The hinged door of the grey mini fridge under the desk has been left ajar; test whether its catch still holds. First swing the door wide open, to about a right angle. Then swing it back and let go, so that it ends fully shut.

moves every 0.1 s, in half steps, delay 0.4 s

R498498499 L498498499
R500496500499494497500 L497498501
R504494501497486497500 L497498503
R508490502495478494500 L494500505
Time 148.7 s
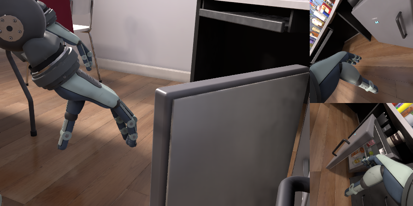C520 R480556358499600500594501535081t513490603i518589604m503590605r489590602e406473372 L447552450499600501406500465081t513510603i518411604m503411605r489410602e373477478

R510488503494472494500 L492500504
R509486505494468492500 L492498504
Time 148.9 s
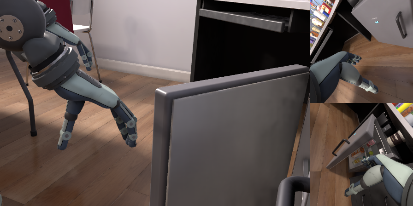C520 R480556358499600500594501535081t513490603i518589604m503590605r489590602e406473372 L447552450499600501406500465081t513510603i518411604m503411605r489410602e373477478

R509484505494466492500 L492498506
R511482505495464490500 L490500505
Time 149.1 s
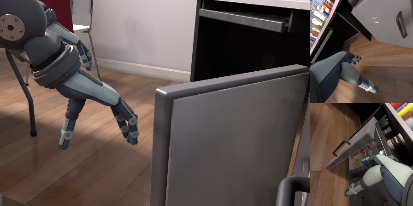C520 R481555358501600499591500541081t513490603i518589604m503590605r489590602e407473371 L446552450499600501406500465081t513510603i518411604m503411605r489410602e373477478

R513482506495464490500 L490500505497498501500
R512482508495464488500 L492500506
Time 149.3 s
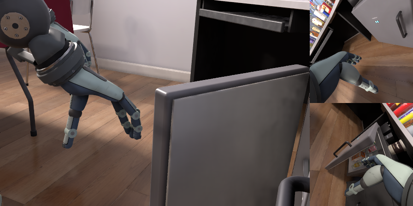C520 R482554359504600497586499551081t513490603i518589604m503590605r489590602e407472369 L446552451499600501406500465081t513510603i518411604m503411605r489410602e373477478

R512482510497464489500 L492500506
R512480510497466489500 L492498506
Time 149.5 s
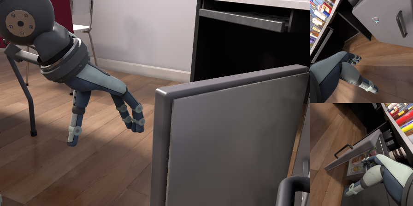C520 R484552359507600495579497561081t513490603i518589604m503590605r489590602e409472367 L445552451499600501406500465081t513510603i518411604m503411605r489410602e372477479

R513480510497466489500 L492498506
R515480513497466489500 L491500508
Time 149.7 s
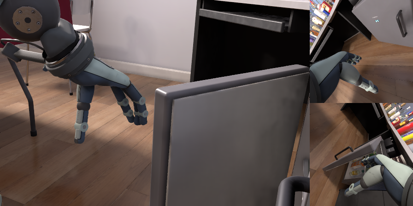C520 R485551360512599495570495571081t513490603i518589604m503590605r489590602e410472364 L444552452499600500407499464081t513510603i518411604m503411605r489410602e371477480

R517480514500464487500 L492500506
R518478516500464487500 L492500506
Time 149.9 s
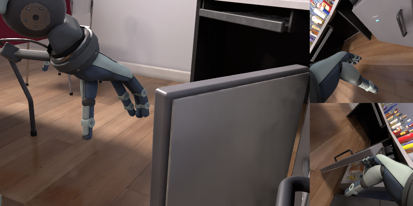C520 R487549361517598496560493580081t513490603i518589604m503590605r489590602e411472361 L443552452499600500407499464081t513510603i518411604m503411605r489410602e371477480

R519478519500466487500 L492498506
R522478524502466486500 L492500506
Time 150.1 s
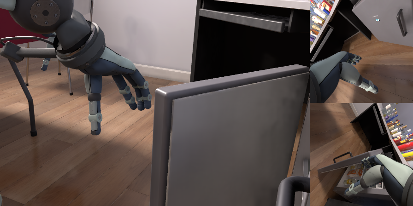C520 R489547362521598497549492587081t513490603i518589604m503590605r489590602e413472358 L443552453499600500407499464081t513510603i518411604m503411605r489410602e370477481

R524478524502466486500 L490500505497498501500
R527480529504466489500 L490500505
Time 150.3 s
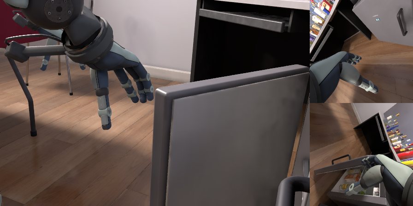C520 R491545364526597500537490593081t513490603i518589604m503590605r489590602e415472355 L442552454499600500407499464081t513510603i518411604m503411605r489410602e369477482

R527480534504466489500 L491498508
R532482537506466487500e544532459 L491500508
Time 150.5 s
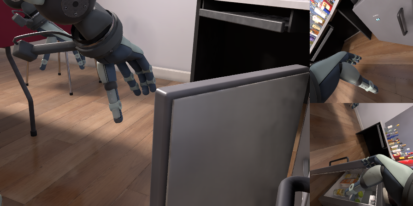C520 R493542366530595503524489596081t513490603i518589604m503590605r489590602e417473353 L441552454499600500407499464081t513510603i518411604m503411605r489410602e368478482

R537482543506464487500e547540450 L489500507
R543486549506466487500e558554455 L489500507
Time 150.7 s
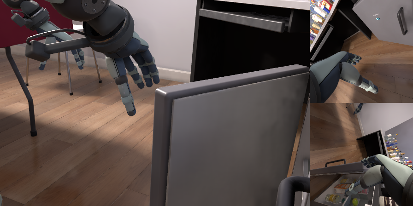C520 R496540369534594508511487599081t513490603i518589604m503590605r489590602e420475349 L440552455498600499407498463081t513510603i518411604m503411605r489410602e368478483

R546490554507468490500e567568466 L489500509500498500500
R545494552507472492500e568578477 L489500509
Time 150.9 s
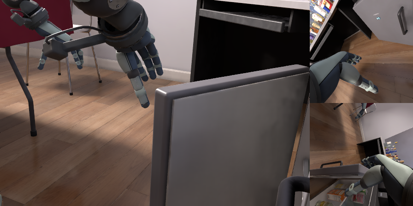C520 R499538373536592514498486599081t513490603i518589604m503590605r489590602e425478347 L439552456498600499407498463081t513510603i518411604m503411605r489410602e367478484

R539496542507478492500 L492498506
R525498527504488495500 L494498505
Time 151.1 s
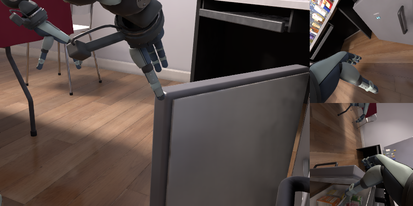C520 R504536378538590521484484597081t513490603i518589604m503590605r489590602e429481341 L438552456498600499407498463081t513510603i518411604m503411605r489410602e366478485

R509498511
hold
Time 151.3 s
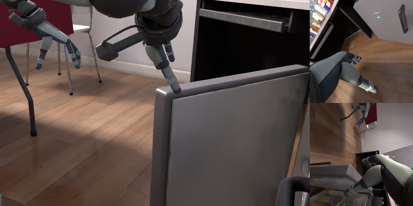C520 R509536384538588528473482594081t513490603i518589604m503590605r489590602e436488338 L437552457498600499407498462081t513510603i518411604m503411605r489410602e365478485

hold
L498500499
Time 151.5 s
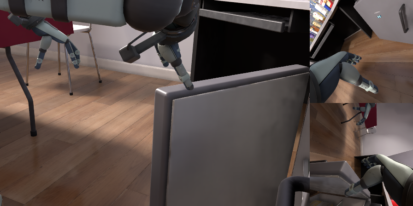C520 R513536388538587532466481592081t513490603i518589604m503590605r489590602e443497336 L437552458498600499407498462081t513510603i518411604m503411605r489410602e364478486

hold
hold
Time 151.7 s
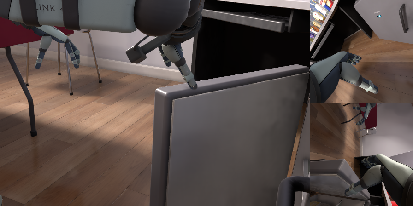C520 R513536389538587532465481592081t513490603i518589604m503590605r489590602e445500336 L437552458498600499407498462081t513510603i518411604m503411605r489410602e364478486

R496498501
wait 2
R497498501
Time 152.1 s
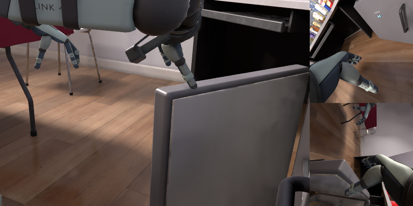C520 R513536389538587532465481592081t513490603i518589604m503590605r489590602e445499336 L436552458498600499407498462081t513510603i518411604m503411605r489410602e364478486

hold
R497504501t500502501i500498501m500498500r500498500
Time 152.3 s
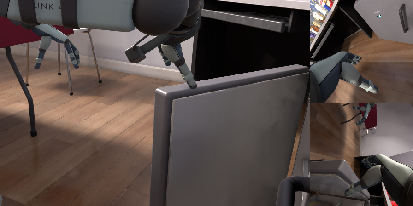C520 R513536389538587532465481592081t513490603i518589604m503590605r489590602e445499337 L437552458498600499407498462081t513510603i518411604m503411605r489410602e364478486

R497524501t500505501i500495501m500494500r500495500
R497544501t500508501i500492501m500491500r500491500
R497558501t500510500i500490500m500490500r500490500
R497560501t500511500i500490500m500489500r500489500
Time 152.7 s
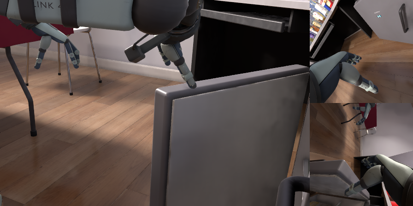C520 R513535389538587532465481592081t513490603i518589604m503590605r489590602e444499337 L437552458498600499407498462081t513510603i518411604m503411605r489410602e364478486

R498556499t500511500i500490500m500489500r500489500
R495546503t500511500i500489500m500489500r500489500
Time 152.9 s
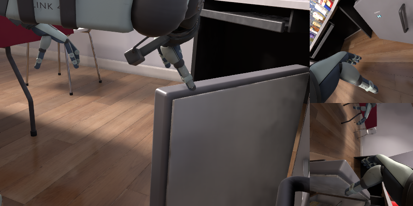C520 R513538389538587532465481592081t513492604i518587605m503587605r490588602e444499337 L437552458498600499407498462081t513510603i518411604m503411605r489410602e364478486

R490528512500502500500t500512500i500489500m500489500r500501500
R482510524501506503500t501501500i500496500m500495500r500500499
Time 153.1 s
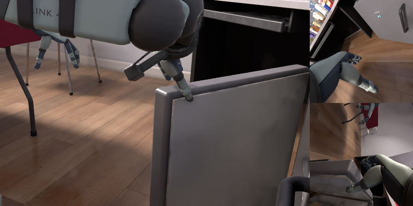C520 R513544389538587532465481592070t513498605i518580606m503581605r490581602e445499338 L437552458498600499407498462081t513510603i518411604m503411605r489410602e364478486

R472506542501512509500t502504500i500502500m500500499r500499500
R463506558501516511500t502506500i500502500m500499499r500497500
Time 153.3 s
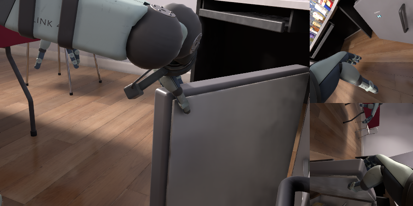C520 R513550389538587532465481592057t513504604i518574605m503574605r490575602e445500339 L437552458498600499407498462081t513510603i518411604m503411605r489410602e364478486

R453504577500518513500i500501500
R451502591502522513500t502508500i500496500m500496500
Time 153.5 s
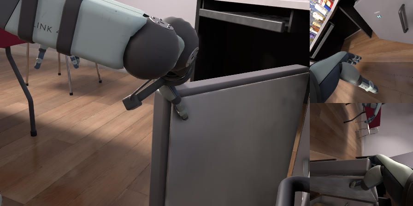C520 R512553390539586533465481592049t511507604i518567605m503569606r489574602e445499341 L436552458498600499407498462081t513510603i518411604m503411605r489410602e364478486

R451502602503524516500
R455502605503524516500
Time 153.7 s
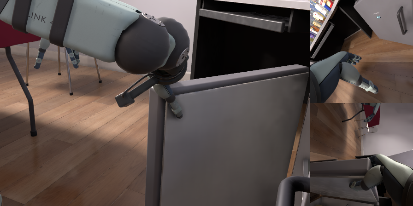C520 R509553394538587532469479593049t511506604i518567605m503569606r489574602e443496344 L436552458498600499407498462081t513510603i518411604m503411605r489410602e364478486

R462502608505522516500t503509500i500498500m500498500
R467502611508522515500
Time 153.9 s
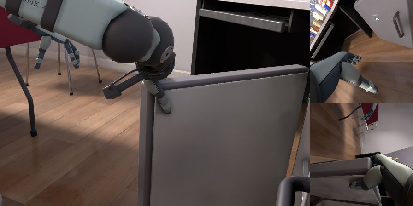C520 R505554402536589530476478595049t511507604i518568605m503570605r489574602e439491350 L436552458498600499407498462081t513510603i518411604m503411605r489410602e364478486

R474502611510524516500
R479504613510524516500
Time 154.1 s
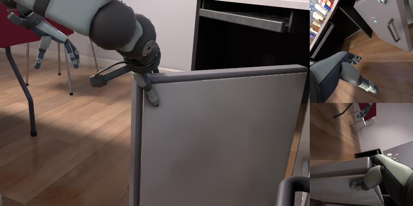C520 R500554412534590527485476596048t511507604i518567605m503569605r489573602e435486357 L436552458498600499407498462081t513510603i518411604m503411605r489410602e364478486

R487504615512522514500t506511500i499498500r500499500
R493504615512522514500
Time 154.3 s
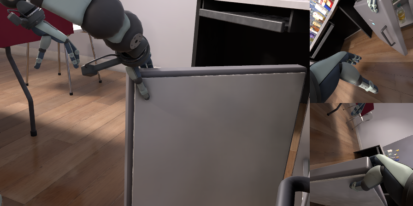C520 R496554423531592525494475597048t510506604i518566605m503568605r489573602e431485364 L436552458498600499407498462081t513510603i518411604m503411605r489410602e364478486

R500504615513522512500e510540547
R506504615515522513500t508512501r500499500e524550537
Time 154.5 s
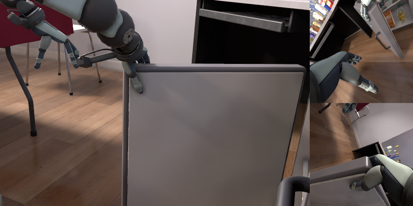C520 R493554434529593525504473596049t509506604i518567605m503568605r490572602e428485371 L436552458498600499407498462081t513510603i518411604m503411605r489410602e364478486

R513506613515522513500e532562539
R517506606515522511500
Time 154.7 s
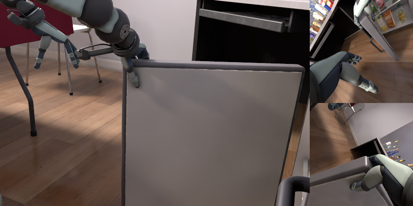C520 R491554446526593525513471595050t509505604i518568605m503567605r490572602e427486377 L436552458498600499407498462081t513510603i518411604m503411605r489410602e364478486

R521506593516520509500
R520506577515516507500
